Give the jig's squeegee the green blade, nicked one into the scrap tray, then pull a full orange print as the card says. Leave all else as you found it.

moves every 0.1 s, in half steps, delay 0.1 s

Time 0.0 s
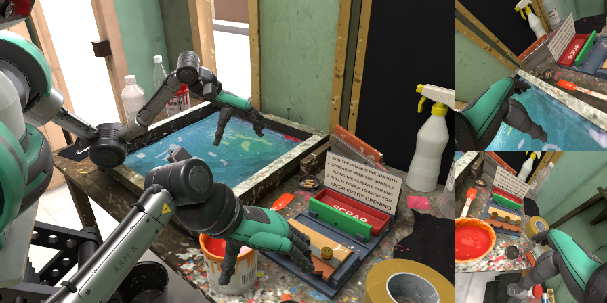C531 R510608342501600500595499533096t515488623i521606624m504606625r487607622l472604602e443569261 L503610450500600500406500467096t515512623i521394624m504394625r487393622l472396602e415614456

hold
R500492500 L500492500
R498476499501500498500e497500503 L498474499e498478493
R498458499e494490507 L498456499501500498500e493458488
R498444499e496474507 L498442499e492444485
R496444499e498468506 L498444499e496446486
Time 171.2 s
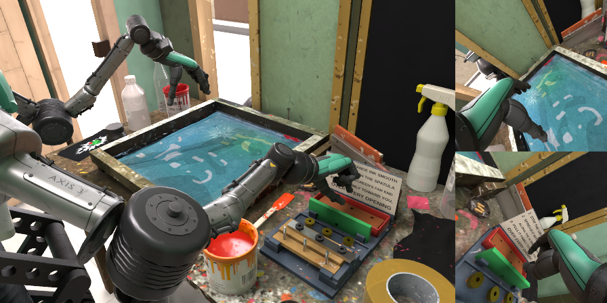C531 R560626405552585491561470573010t515529624i515565626m507544571r490540566l479539559e480570319 L470592481500600500420500441096t515512623i521394624m504394625r487393622l472396602e383594455

R488514490489500516500m499500502
R494510498496500507500
hold
Rm500500501
hold
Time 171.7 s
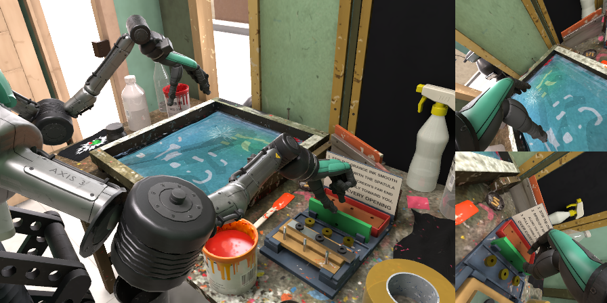C531 R556629402541590482565486575010t515529624i515565626m506544574r490540566l479539560e482567320 L470592481499600500420500441096t515512623i521394624m504394625r487393622l472396602e383594455

hold
R502508501t500499500i500501500
R502520499
R501530498
R500532500
R500528500
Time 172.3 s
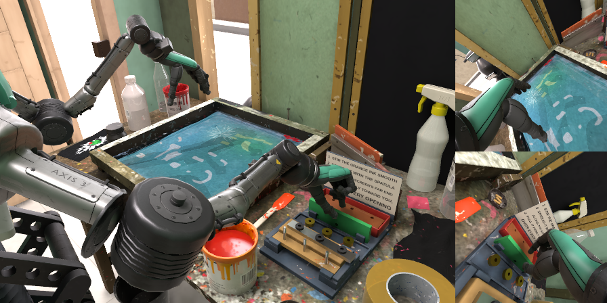C531 R556633401541590482565486575011t515528625i515565626m506544574r490540566l479539560e481568321 L470592481499600500420500441096t515512623i521394624m504394625r487393622l472396602e383594455

R500518500
R500508500
hold
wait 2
Rt500506500i500493500
hold
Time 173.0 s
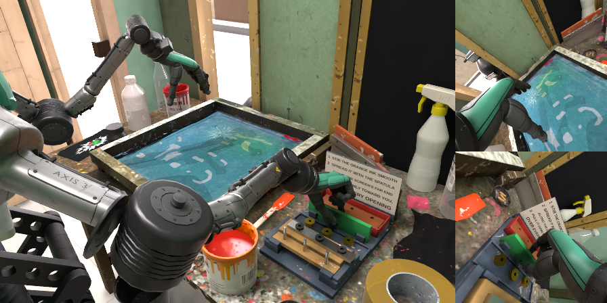C531 R556637402541590482565486575011t515528625i515565626m506544574r490540566l479539560e481570322 L470592481499600500420500441096t515512623i521394624m504394625r487393622l472396602e383594455

Ri501493500
Rt500505500i501493500
Rt500505500i501493500
Rt500505500i500497499
Rt500505498i501491497
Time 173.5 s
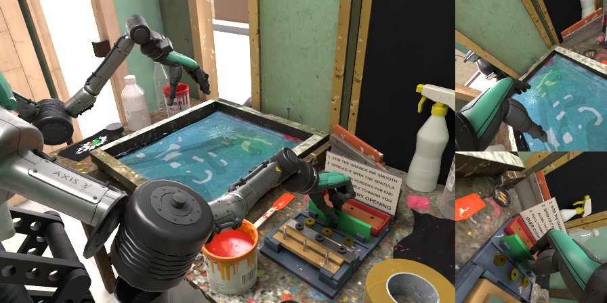C531 R556637402541590482564486575000t515536625i516557627m506544574r490540566l479539560e481570322 L470592481499600500420500441096t515512623i521394624m504394625r487393622l472396602e383594455

Rt501514495i503483494m500500497r500500498l500500498
Rt502524490i504477490r500500497l500500497
Rt503527488i505476488m500500497l501500497
Rm500500497r500500497l501501497
Rt502524490m500500497r500500497
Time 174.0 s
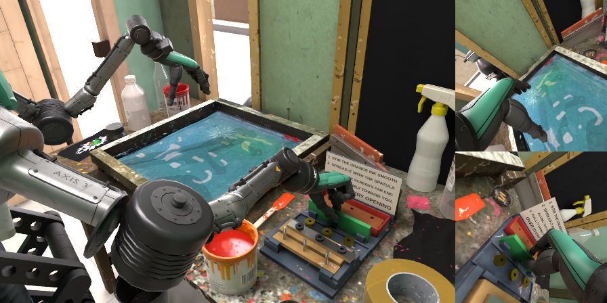C531 R556637402541590482565486575000t515537624i516554626m506544571r490540563l479539557e481570322 L470592481499600500420499441096t515512623i521394624m504394625r487393622l472396602e383594455

Rm500500497l500500498
Rm500500497r500500497l500500498
hold
Rm500500497r500501497l500501498
hold
R498496499m500500497l500501498
Rm500501498r499501499
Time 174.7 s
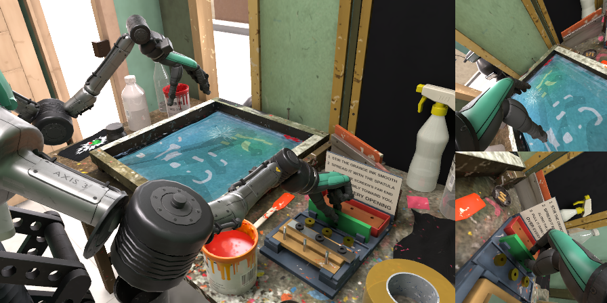C531 R556637402541590482565486575000t515537624i516555626m506544565r490541557l479541552e481570322 L470592481499600500420499441096t515512623i521394624m504394625r487393622l472396602e383594455

hold
hold
R501494498t503523490m500500499r500501499l500501500
R501488498
R500478500
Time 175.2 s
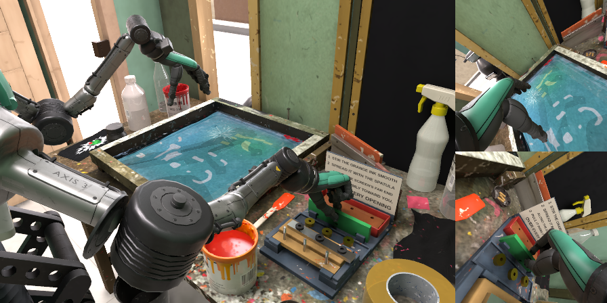C531 R556636401541590482565486575000t515537624i516555626m506545563r490542556l478542551e481570322 L470592481499600500420499441096t515512623i521394624m504394625r487393622l472396602e383594455

R498470499e507484492
R498458499e509478490
R498452499
R500456500
R500464500501502502500
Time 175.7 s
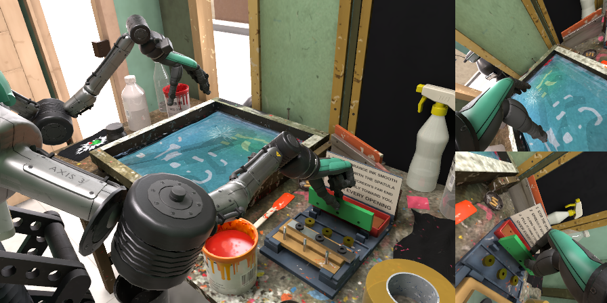C531 R556627401541590482565485575000t515537624i516554626m506545563r490542556l478542551e482566319 L470592481499600500420500441096t515512623i521394624m504394625r487393622l472396602e383594455

R498468493512510510500
R494468486525518520500
R489466480533522529500
R488464478537526532500
R486464475539530537500
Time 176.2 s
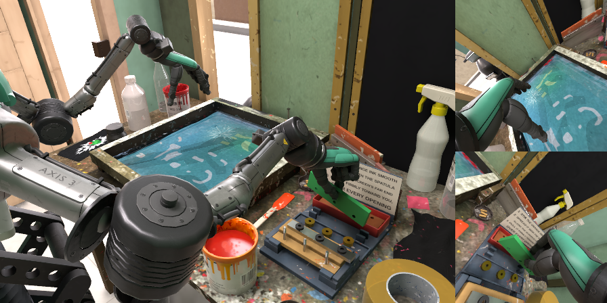C531 R554618399525597495576484563000t515537624i516554626m506545563r490542556l478542551e482563314 L470592481499600500420499441096t515512623i521394624m504394625r487393622l472396602e383594455

R487464473541534539500
R488464471542536542500e493478460
R486468471541538544500
R484472468540540547500
R482476468540542549500
